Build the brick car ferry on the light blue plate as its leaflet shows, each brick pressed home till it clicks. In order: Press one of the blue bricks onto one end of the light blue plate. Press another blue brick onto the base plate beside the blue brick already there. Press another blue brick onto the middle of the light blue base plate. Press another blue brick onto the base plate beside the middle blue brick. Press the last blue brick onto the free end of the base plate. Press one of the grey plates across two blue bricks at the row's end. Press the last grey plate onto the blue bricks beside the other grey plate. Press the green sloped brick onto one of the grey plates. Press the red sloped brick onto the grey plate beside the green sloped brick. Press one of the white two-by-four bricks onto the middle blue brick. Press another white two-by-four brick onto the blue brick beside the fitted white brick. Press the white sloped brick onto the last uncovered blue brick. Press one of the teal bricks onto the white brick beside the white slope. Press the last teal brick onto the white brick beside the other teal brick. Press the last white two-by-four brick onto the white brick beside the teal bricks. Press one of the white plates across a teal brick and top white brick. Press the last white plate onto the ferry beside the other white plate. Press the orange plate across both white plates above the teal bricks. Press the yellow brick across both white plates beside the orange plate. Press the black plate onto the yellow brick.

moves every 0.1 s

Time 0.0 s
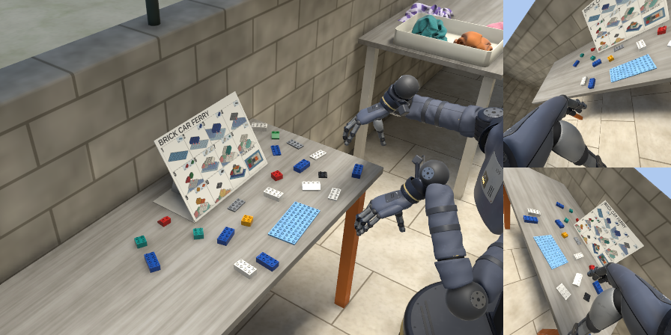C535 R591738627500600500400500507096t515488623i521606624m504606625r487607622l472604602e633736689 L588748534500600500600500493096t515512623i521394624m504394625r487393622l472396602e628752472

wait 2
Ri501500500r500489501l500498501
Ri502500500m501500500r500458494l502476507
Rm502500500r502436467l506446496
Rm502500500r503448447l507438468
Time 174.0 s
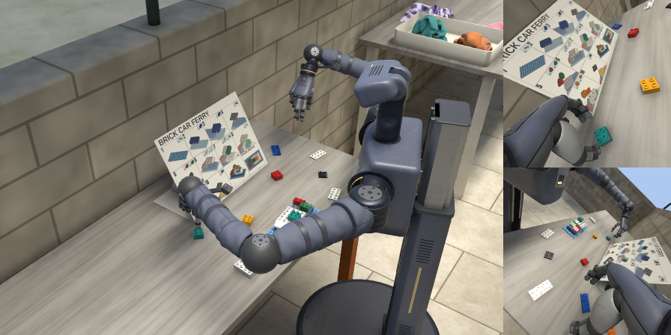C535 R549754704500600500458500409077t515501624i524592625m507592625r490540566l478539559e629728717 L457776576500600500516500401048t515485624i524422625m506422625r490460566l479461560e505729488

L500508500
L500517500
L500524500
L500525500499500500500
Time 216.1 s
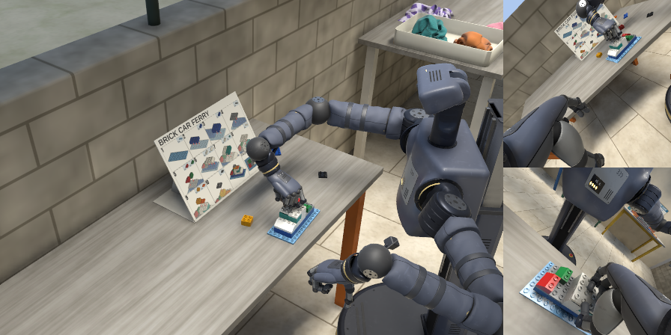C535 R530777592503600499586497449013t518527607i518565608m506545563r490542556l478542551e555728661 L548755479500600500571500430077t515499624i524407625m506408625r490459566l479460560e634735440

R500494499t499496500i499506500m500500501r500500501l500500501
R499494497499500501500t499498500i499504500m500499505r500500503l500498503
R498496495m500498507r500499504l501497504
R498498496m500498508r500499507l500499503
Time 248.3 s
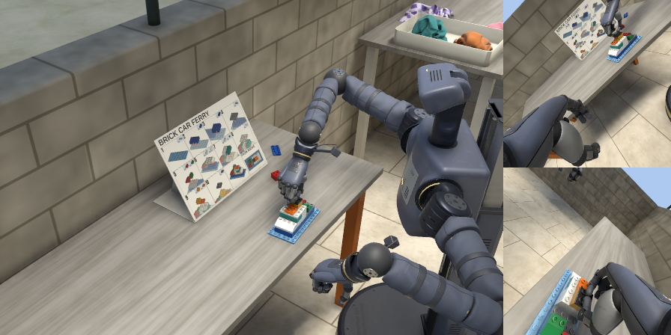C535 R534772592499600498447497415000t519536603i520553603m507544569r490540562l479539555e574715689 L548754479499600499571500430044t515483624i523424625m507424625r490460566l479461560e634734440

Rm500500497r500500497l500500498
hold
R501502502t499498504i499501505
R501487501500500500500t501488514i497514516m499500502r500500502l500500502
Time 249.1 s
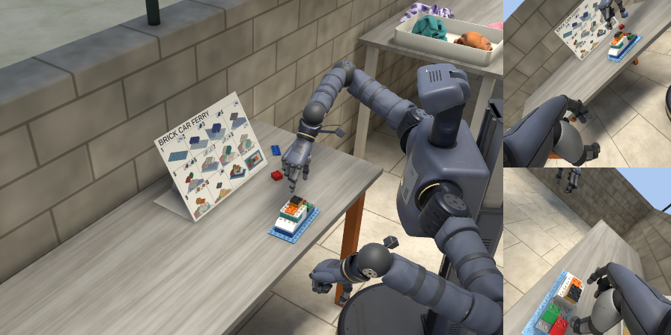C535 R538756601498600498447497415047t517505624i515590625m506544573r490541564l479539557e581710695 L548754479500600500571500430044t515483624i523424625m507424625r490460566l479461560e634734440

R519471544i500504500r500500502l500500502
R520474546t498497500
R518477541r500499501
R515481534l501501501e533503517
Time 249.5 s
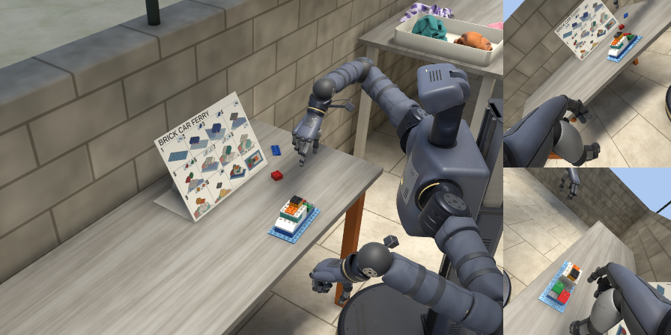C535 R546746619498600497447497415053t515501624i515592625m506544574r490540566l478538559e599712707 L548754479500600500571500430044t515483624i523424625m507424625r490460566l479461560e634734440

R511486526
R508491518
R504495510
R501498504
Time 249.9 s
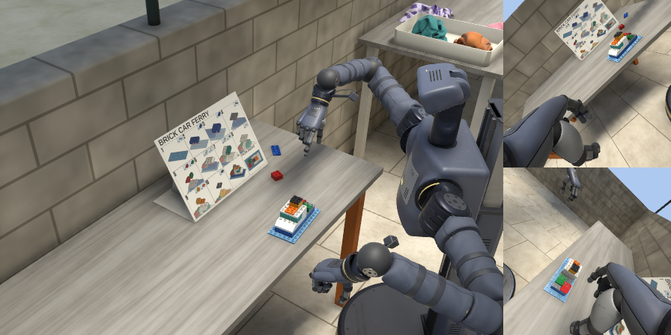C535 R549742626498600497447497415053t515501624i515592625m506544574r490540566l479539560e607713711 L548754479500600499571500430044t515483624i523424625m507424625r490460566l479461560e634734440

hold
R500500500
hold
hold
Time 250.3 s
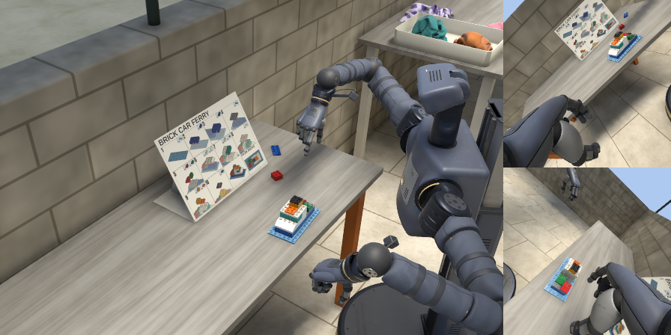C535 R549742626499600498447497415053t515501624i515592625m506544574r490540566l479539560e607713711 L548754479500600499571500430044t515483624i523424625m507424625r490460566l479461560e634734440

hold
hold
hold
hold
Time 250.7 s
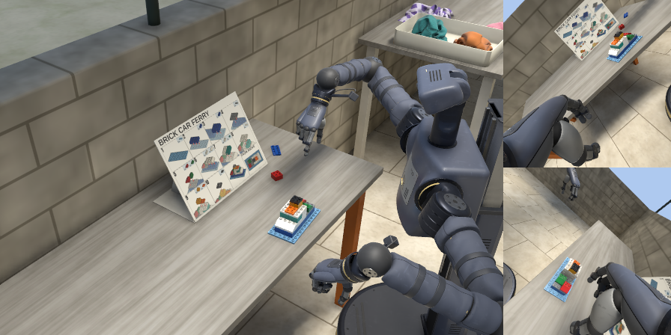C535 R549742626499600498447497415053t515501624i515592625m506544574r490540566l479539560e607713711 L548754479500600499571500430044t515483624i523424625m507424625r490460566l479461560e634734440

done
